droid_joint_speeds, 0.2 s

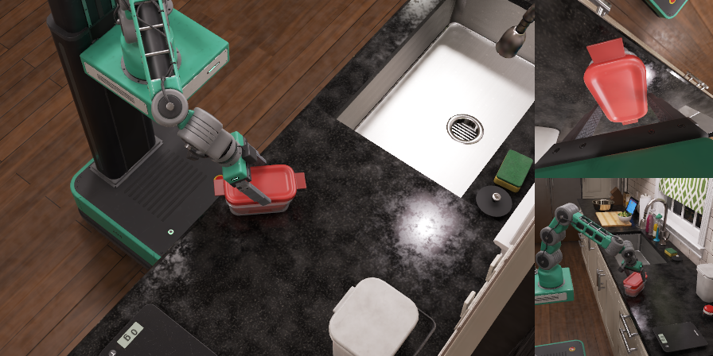R joints 37 16 9 98 -43 43 -47, 551 -138 1011, 36 35 -86, -70 71 0, 97. Torso joints 528. Camera 1107 -859 2531, -31 41 -86, 78 62 2

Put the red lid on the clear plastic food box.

[0.01, 0.00, 0.01, 0.01, 0.01, -0.01, -0.02, 0.21, 0.000]
